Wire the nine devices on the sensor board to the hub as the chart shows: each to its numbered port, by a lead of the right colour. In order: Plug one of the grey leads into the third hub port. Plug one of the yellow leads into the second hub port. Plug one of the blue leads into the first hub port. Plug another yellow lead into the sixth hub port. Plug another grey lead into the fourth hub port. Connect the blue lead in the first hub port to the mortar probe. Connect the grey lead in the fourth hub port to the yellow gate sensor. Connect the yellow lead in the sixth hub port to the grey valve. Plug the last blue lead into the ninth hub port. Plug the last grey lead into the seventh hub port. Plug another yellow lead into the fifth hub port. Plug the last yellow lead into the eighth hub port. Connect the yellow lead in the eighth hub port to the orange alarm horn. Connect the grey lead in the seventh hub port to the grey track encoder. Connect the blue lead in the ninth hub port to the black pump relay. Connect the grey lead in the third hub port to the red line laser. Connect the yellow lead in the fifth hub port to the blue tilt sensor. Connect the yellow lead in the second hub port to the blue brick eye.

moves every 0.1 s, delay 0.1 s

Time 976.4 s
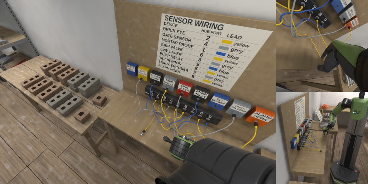C546 R569671301516595475584499554015t515526624i515569625m506543574r490540566e599607257 E466546

R538517485487501487500
R537518485487502489500
R535520486487502490500
R530519488488503492500
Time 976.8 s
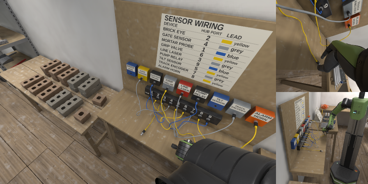C546 R589679293534582455584494553015t515526624i515569625m506543574r490540566e599606256 E466546

R525516490490503493500
R520513493492502495500
R515510495494501497500
R508505497
